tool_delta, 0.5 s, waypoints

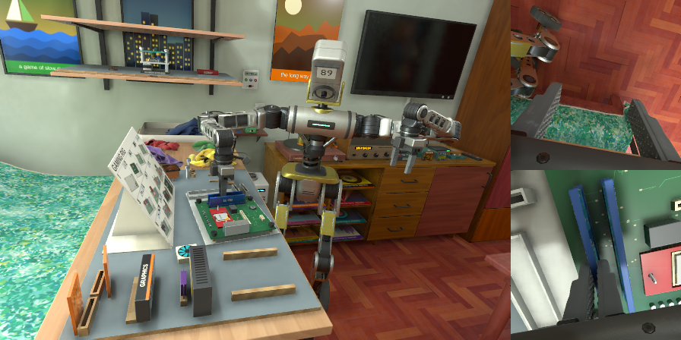R -84 484 980, 1 100 -1, 38 -1 -93, 6. L 579 350 1042, 0 100 -1, 24 0 -97, 71. Base. Camera 558, 3 36 93, 100 -8 0

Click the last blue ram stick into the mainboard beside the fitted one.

R500499514501500500494 L498501500500500500500 B500500500
